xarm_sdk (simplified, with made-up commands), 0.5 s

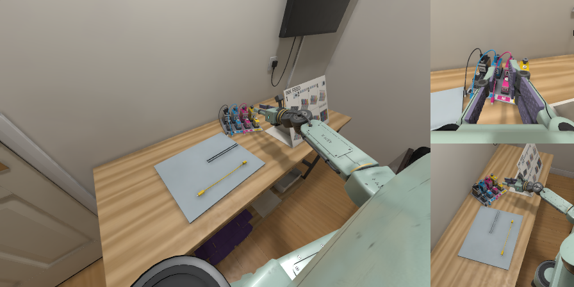R 670 -577 179, 95 -15 -27, -15 -99 1, 22. Base. Head -32 41. Camera 228 -45 527, 64 -39 -66, -52 -85 0
arm.set_servo_cartesian([669.6, -577.3, 179.1, 177.2, -74.4, -6.1])
arm.set_gripper_position(155)
base.move(0.0, 0.0, 0.0)
head.move(-31.6, 41.2)

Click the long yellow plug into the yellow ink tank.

arm.set_servo_cartesian([646.1, -522.1, 166.5, 178.9, -53.6, -15.3])
base.move(0.1, -0.2, 0.0)
